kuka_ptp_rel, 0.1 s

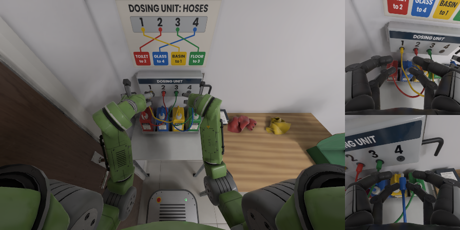R joints -14 -21 63 98 138 107 -108, 575 -112 398, 80 6 -60, -3 -99 -14, 37, tips 18 -26 130, 18 27 131, -18 14 144, -18 -13 144. L joints -13 -33 72 116 133 116 -119, 500 142 481, 87 -4 -49, -1 -100 7, 37, tips 18 26 131, 18 -26 131, -18 -23 147, -18 23 146. Torso joints 748. Base. Head 0 52. Camera 107 0 848, 62 0 -79, 0 -100 0

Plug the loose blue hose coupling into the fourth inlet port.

R: PTP_REL {A1 0.27, A2 1.70, A3 -0.88, A4 -1.86, A5 0.87, A6 -1.07, A7 0.14}
R: GRIP(36.8)
L: PTP_REL {A1 -0.02, A2 -0.06, A3 0.01, A4 0.07, A5 -0.03, A6 0.02, A7 -0.01}
